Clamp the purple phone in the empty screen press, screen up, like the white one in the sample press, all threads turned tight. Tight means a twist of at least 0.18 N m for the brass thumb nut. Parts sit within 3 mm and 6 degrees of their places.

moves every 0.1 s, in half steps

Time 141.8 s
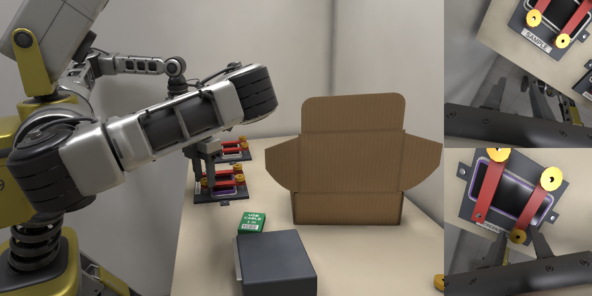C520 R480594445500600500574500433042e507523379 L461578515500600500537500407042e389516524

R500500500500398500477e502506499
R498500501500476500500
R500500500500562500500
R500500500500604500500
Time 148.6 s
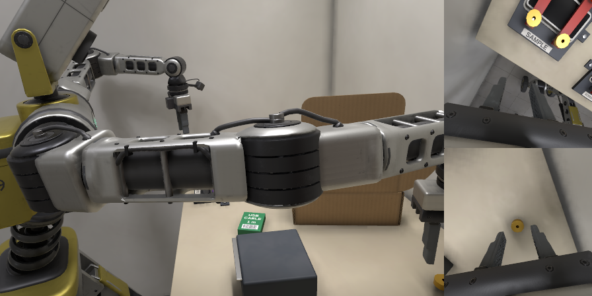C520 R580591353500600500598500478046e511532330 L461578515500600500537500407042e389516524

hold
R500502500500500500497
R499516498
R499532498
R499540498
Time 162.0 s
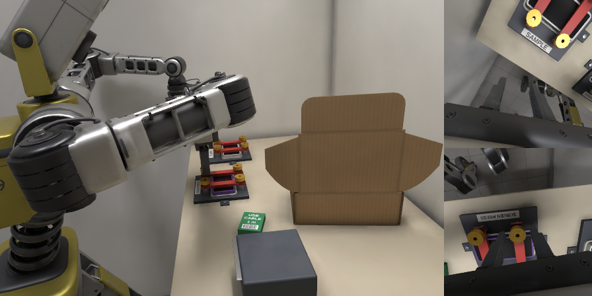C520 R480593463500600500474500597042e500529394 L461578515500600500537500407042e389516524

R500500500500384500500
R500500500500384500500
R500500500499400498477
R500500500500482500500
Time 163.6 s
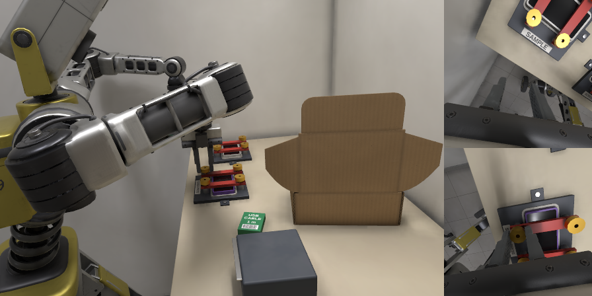C520 R480593462500600500600500497026e498524394 L461578515500600500537500407042e389516524

R502502503499620498500
R504502502502620499500
R504502502501620497500
R504502502499618498500
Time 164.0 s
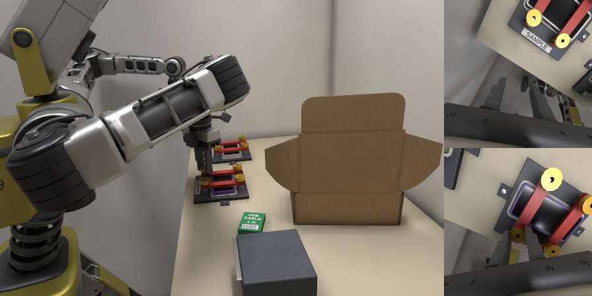C520 R479593462500600500560500420026e497520395 L461578515500600500537500407042e389516524

R504502502502618499500e489474504
R504502502501620497500
R504502502499620498500
R503502501500620500500
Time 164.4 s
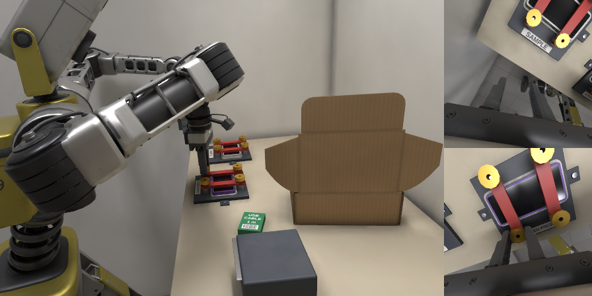C520 R479593462500600500485500401026e495515396 L461578515500600500537500407042e389516524

R503502501500620500500
R503502501499620498500
R503502501499610498500
R503502501500570500500
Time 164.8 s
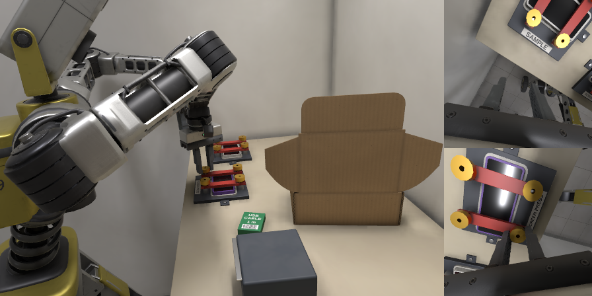C520 R479593463500600500412500453026e492511397 L461578515500600500537500407042e389516524

hold
hold
hold
R503500501500450500517
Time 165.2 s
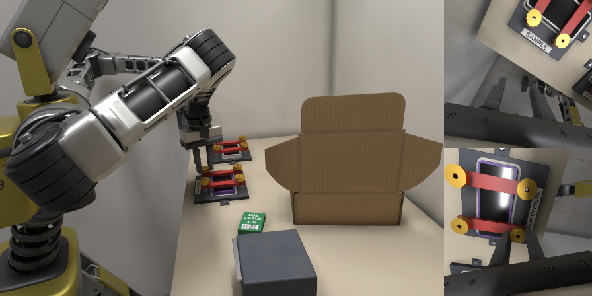C520 R479593463500600500411500454026e491510397 L461578515500600500537500407042e389516524

R503500501500400500500
R503500501500382500500
R500500500500382500500
R500500500500382500500
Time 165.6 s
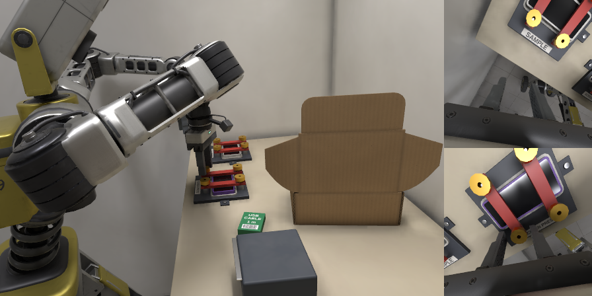C520 R480593463500600500479500402043e494515396 L461578515500600500537500407042e389516524

R500502500500380500500
R500500500500380500500
R500500500500382500500
R498500501500382500500
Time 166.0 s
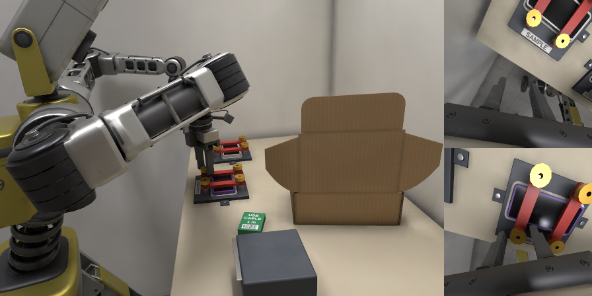C520 R480593463500600500563500423043e497520395 L461578515500600500537500407042e389516524

R500500500500380500500
R500500500500380500500
R500500500500382500500
R500502500500382500500
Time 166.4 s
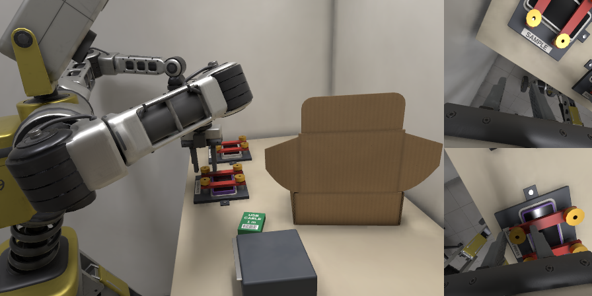C520 R480593463500600500600500501043e498523395 L461578515500600500537500407042e389516524

R500500500500382500500
R500500500500380500500
R500500500500380500500
R500500500500382500500
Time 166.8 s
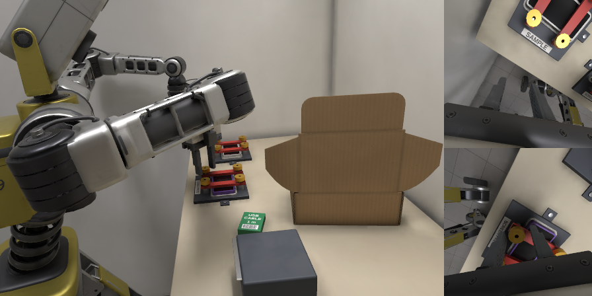C520 R480593463500600500570500572043e499527394 L461578515500600500537500407042e389516524

R500500500498382501500
R500500500500380500500
R500502500500380500500
R500500500500382500500e499502503
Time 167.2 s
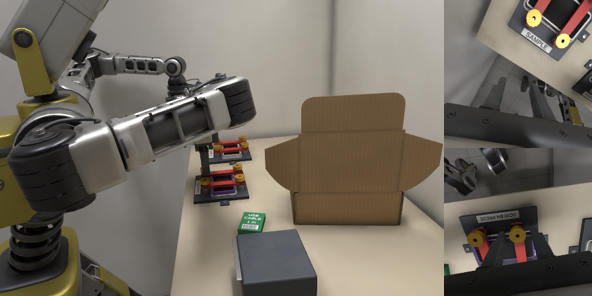C520 R480593463500600500477500597043e500529394 L461578515500600500537500407042e389516524

R500500500500382500500
R500500500500382500500
R500500500500398500477
R500500500500480500500
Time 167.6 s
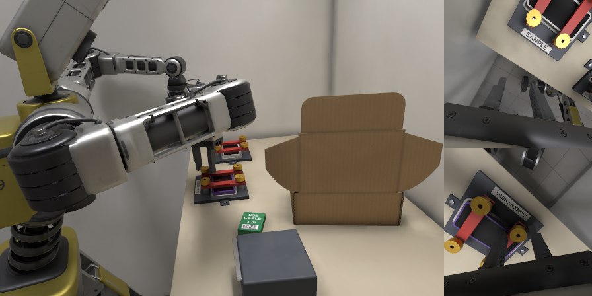C520 R480593463500600501417499555027e500530394 L461578515500600500537500407042e389516524

R499500498500568500500
R501500497500612500500
R500500500500620500500
R500500500500620500500
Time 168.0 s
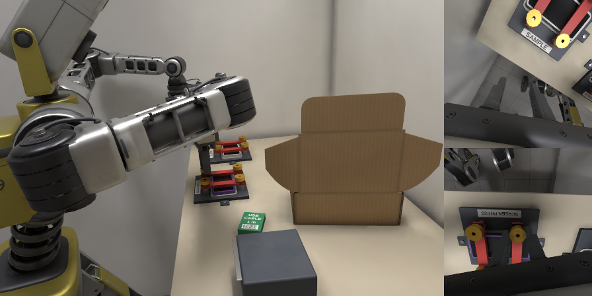C520 R480593463500600500482500598027e500529394 L461578515500600500537500407042e389516524

R500500500500620500490
R498500501500618500500e497488502
R498500501500618500500
R499500503500620500500
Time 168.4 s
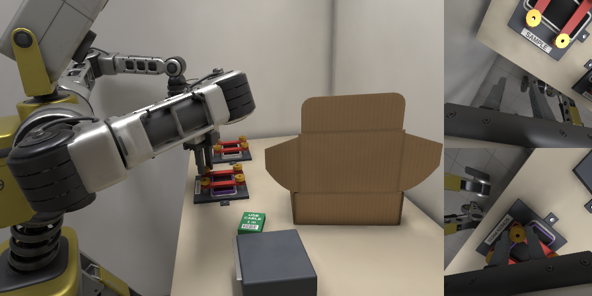C520 R480593462500600500566500575027e499527394 L461578515500600500537500407042e389516524

R499500503500620500500
R500500504500620500500e493482504
R500500504502620499500
R502500503502620499500
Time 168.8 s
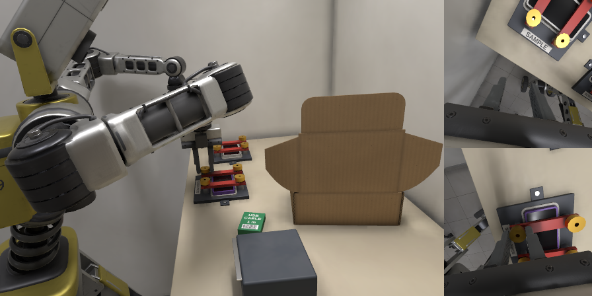C520 R480593462500600499600500495027e498524394 L461578515500600500537500407042e389516524

R503500505502618499500
R503500505502618499500
R503500505502620499500
R505500504501620497500
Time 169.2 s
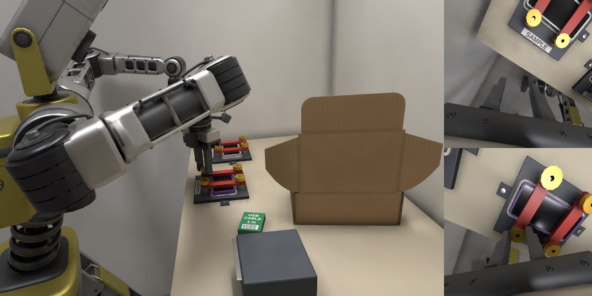C520 R479593462499600499559500419027e497521395 L461578515500600500537500407042e389516524

R505500504501620497500
R506500503501620497500
R506500503501620497500
R505500501501620497500e485472506
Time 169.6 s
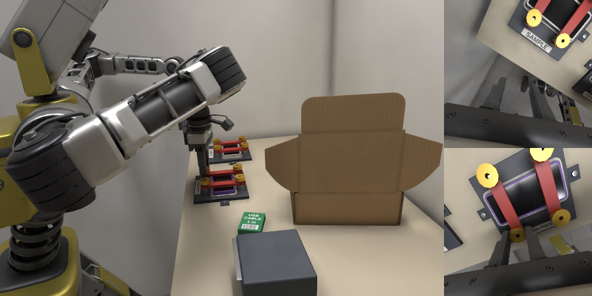C520 R479593463499600500473500404027e496517396 L461578515500600500537500407042e389516524

R505502501499620498500
R505502501499620498500
R504500500499612498500
R504500500499570498500
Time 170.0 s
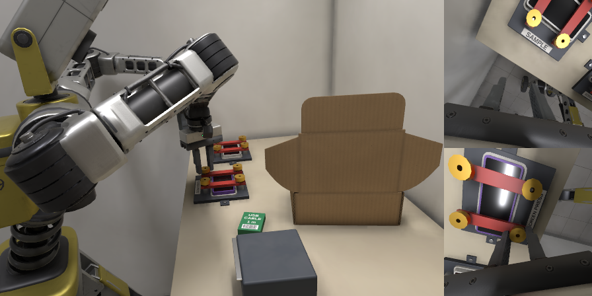C520 R479593463500600500411500455027e492512397 L461578515500600500537500407042e389516524

hold
hold
hold
R503500498500450500515
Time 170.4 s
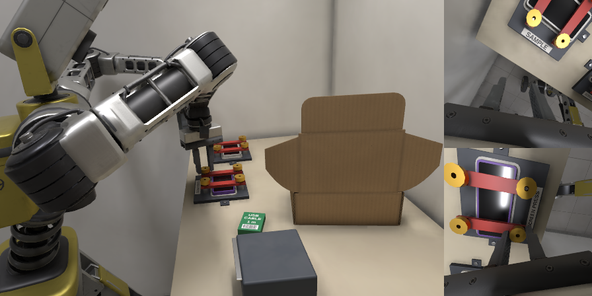C520 R479593463500600500411500454028e492511397 L461578515500600500537500407042e389516524

R503500498500400500500
R502502499500382500500
R500500500500380500500
R500500500500380500500
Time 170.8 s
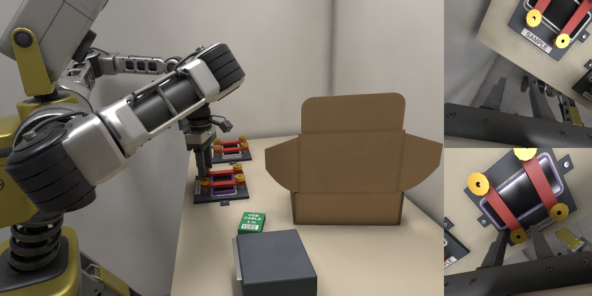C520 R480593463500600500479500402042e495516396 L461578515500600500537500407042e389516524

R502500499502382499500
R501500502502382499500
R498500501500380500500
R500500500499380498500
